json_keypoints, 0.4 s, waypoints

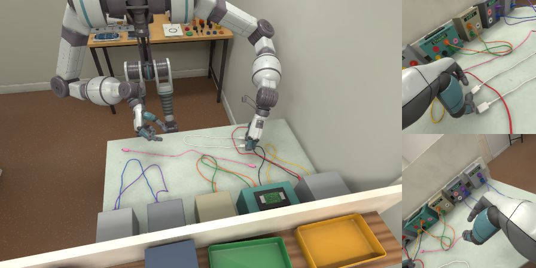R 477 27 130, 43 77 -47, 81 -56 -18, 16, tips 21 33 153, 23 83 155, 8 55 93. L 528 444 24, -6 -13 -99, -95 32 1, 14, tips 24 -34 133, 26 -83 136, 9 -54 92. Base. Camera 1180 28 943, -63 17 -76, 21 98 4
{"right": {"points": [425.8, -65.9, 186.4, 462.6, 36.7, 133.2, 491.5, 16.7, 126.6], "thumb": [21.2, 32.7, 153.1], "index": [22.9, 83.1, 154.8], "middle": [8.4, 54.6, 93.3]}, "left": {"points": [535.2, 459.9, 142.5, 512.2, 449.6, 23.9, 544.5, 438.8, 23.5], "thumb": [24.0, -34.1, 133.3], "index": [25.7, -82.6, 135.6], "middle": [8.8, -54.4, 92.4]}, "base": [0.0, 0.0, 0.000]}

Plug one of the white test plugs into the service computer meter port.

{"right": {"points": [425.7, -66.1, 186.4, 462.5, 36.5, 133.1, 491.3, 16.6, 126.5], "thumb": [20.9, 32.5, 153.1], "index": [22.3, 83.5, 154.7], "middle": [8.3, 54.6, 93.3]}, "left": {"points": [533.8, 472.5, 130.3, 510.5, 462.3, 11.7, 542.9, 451.2, 11.3], "thumb": [24.0, -33.9, 133.3], "index": [25.1, -82.7, 135.4], "middle": [8.8, -54.7, 92.4]}, "base": [0.1, 0.0, 0.000]}
